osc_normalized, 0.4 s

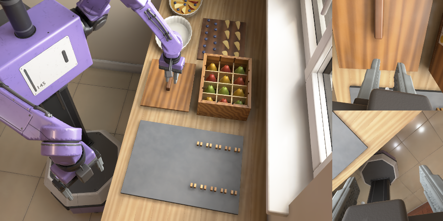R 553 -207 400, 0 0 -100, 0 -100 0, 94. L 366 368 132, 0 0 -100, 92 40 0, 24. Base. Camera 933 -307 1205, -37 42 -83, 75 66 -1

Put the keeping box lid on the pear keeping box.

[0.000, 0.000, 0.000, 0.000, 0.000, 0.000, -1.00, 0.000, 0.000, 0.000, 0.000, 0.000, 0.000, 0.48, 0.000, 0.000, 0.111]
